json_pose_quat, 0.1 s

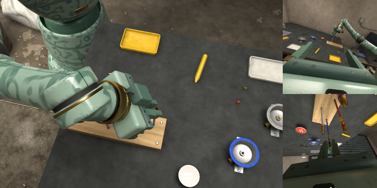R 734 -110 141, 16 57 -81, -96 26 -1, 14. L 455 259 241, 67 -74 -10, -74 -67 6, 110. Camera 861 -238 627, -32 24 -92, 60 80 0
{"right": {"position": [0.734, -0.110, 0.141], "rotation": [0.251, -0.578, 0.754, 0.184], "gripper": 0.014}, "left": {"position": [0.455, 0.259, 0.241], "rotation": [0.291, 0.687, -0.280, 0.604], "gripper": 0.110}}

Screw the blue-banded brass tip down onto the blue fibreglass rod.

{"right": {"position": [0.734, -0.109, 0.141], "rotation": [0.273, -0.459, 0.832, 0.149], "gripper": 0.009}, "left": {"position": [0.455, 0.259, 0.240]}}
